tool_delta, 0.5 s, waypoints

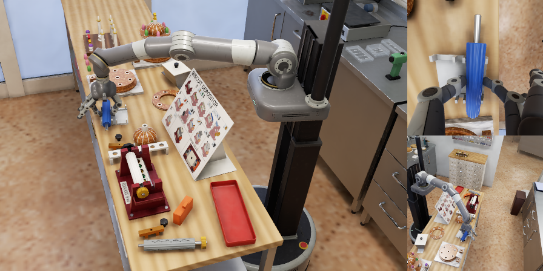R -385 1293 1705, 0 100 -1, -99 0 -17, 32, tips 0 -30 176, 30 117 163, 0 25 178, -30 116 164. Base. Camera 1333, 3 64 77, 100 -5 0

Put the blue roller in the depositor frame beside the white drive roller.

R500500470500500500485t500520493i500485510m500471488r500490507 B500500499
